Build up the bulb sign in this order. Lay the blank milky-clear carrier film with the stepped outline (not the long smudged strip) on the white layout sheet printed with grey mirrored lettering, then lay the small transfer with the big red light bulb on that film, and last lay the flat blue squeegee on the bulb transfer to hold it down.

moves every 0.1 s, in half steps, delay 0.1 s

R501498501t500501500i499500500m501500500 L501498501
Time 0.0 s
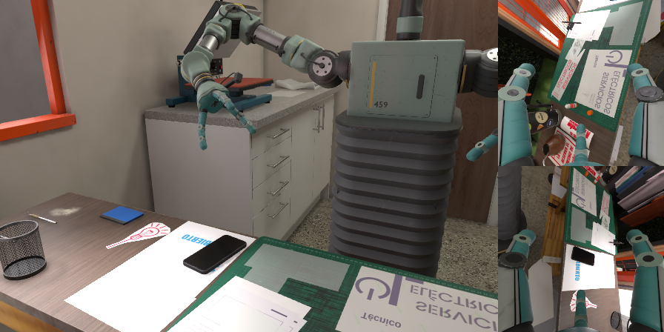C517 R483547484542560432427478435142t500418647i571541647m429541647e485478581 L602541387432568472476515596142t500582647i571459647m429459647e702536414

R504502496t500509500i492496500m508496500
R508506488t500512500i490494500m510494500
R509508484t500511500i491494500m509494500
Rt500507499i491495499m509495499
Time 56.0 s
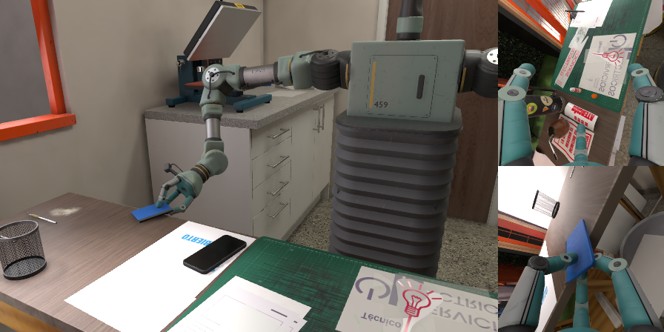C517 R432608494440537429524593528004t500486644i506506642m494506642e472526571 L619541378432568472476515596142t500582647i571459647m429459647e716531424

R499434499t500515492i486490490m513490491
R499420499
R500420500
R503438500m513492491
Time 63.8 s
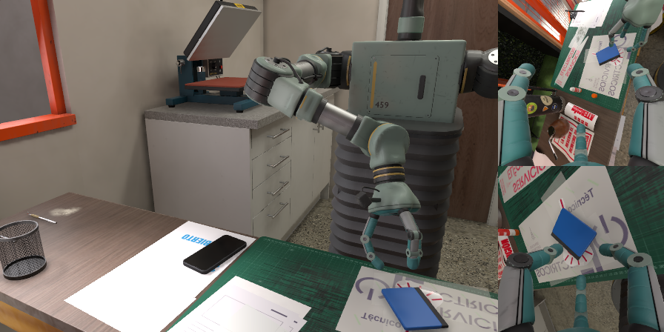C517 R568593402504585447493553585064t500460647i534520647m466520646e508516461 L620541378432568473476515596142t500582647i571459647m429459647e716530424

R453382516489514500500
R431388507489514500500
R415402501489512500500
R405426497490512499500
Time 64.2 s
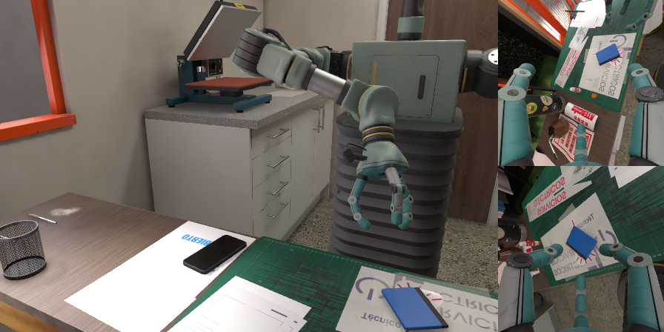C517 R559573404499581441500559581064t500460647i534520647m466520646e502501466 L620541378432568473476515596142t500582647i571459647m429459647e716530424

R409446495492512500500
R425466496492510500500
R443480497492508500500
R467490500494506500500
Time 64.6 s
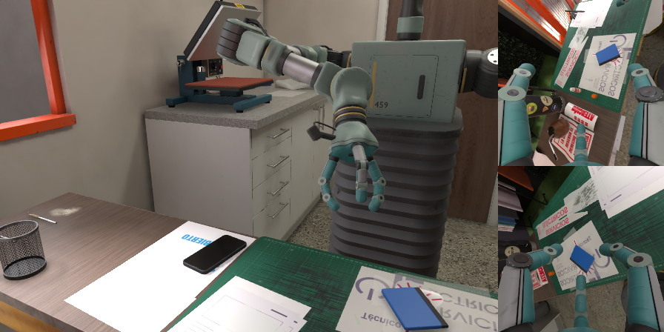C517 R544564403495578437505563577064t500460647i535520647m466520646e492495477 L619541378432568473476515596142t500582647i571459647m429459647e716531424

hold
hold
hold
hold
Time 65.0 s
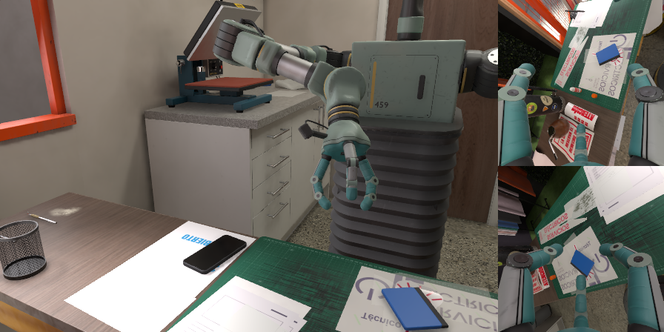C517 R541563403494577436507564576064t500460647i535520647m466520646e490495479 L620541378432568473476515596142t500582647i571459647m429459647e716530424

hold
R497498503
hold
hold
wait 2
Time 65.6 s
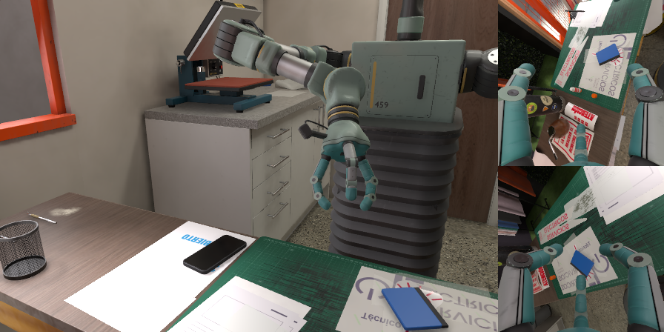C517 R541563403494577436507564576064t500460647i535520647m466520646e490495479 L620541378432568473476515596142t500582647i571459647m429459647e716530424

hold
hold
hold
hold
